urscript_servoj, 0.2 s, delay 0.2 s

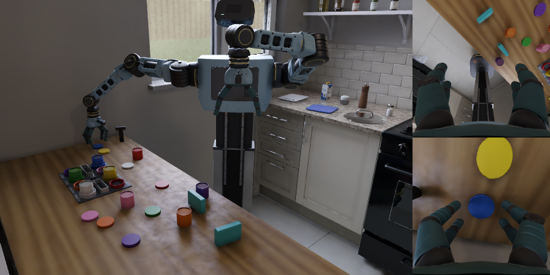R joints 73 122 -133 58 137 -51 -54, -52 -731 41, 0 0 -100, 86 -52 0, 68, tips 19 -42 131, 19 42 131, -19 42 131, -19 -42 131. L joints 118 13 -97 73 -64 98 -30, 485 19 379, 0 0 -100, 0 -100 0, 112, tips 19 66 131, 19 -66 131, -19 -66 131, -19 66 131. Torso joints 812. Base. Camera 1446 31 648, -93 -11 -35, -11 99 0
servoj([1.2799, 2.1255, -2.3251, 1.0161, 2.3917, -0.8912, -0.9376]) # right
rq_move(101) # right
set_thumb([0.019, -0.042, 0.131]) # right
set_index([0.019, 0.042, 0.131]) # right
set_middle([-0.019, 0.042, 0.131]) # right
set_ring([-0.019, -0.042, 0.131]) # right
servoj([2.0604, 0.2202, -1.6861, 1.2668, -1.1121, 1.7092, -0.5194]) # left
rq_move(0) # left
set_thumb([0.019, 0.066, 0.131]) # left
set_index([0.019, -0.066, 0.131]) # left
set_middle([-0.019, -0.066, 0.131]) # left
set_ring([-0.019, 0.066, 0.131]) # left
set_torso([0.812])
set_base([0.000, 0.000, 0.0000])

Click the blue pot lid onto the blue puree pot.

servoj([1.3290, 2.1074, -2.3765, 0.9872, 2.3942, -0.8808, -0.9443]) # right
rq_move(114) # right
set_thumb([0.019, -0.037, 0.131]) # right
set_index([0.019, 0.037, 0.131]) # right
set_middle([-0.019, 0.038, 0.131]) # right
set_ring([-0.019, -0.037, 0.131]) # right
servoj([2.0608, 0.2185, -1.6861, 1.2658, -1.1120, 1.7096, -0.5190]) # left
set_base([0.000, 0.000, 0.0002])
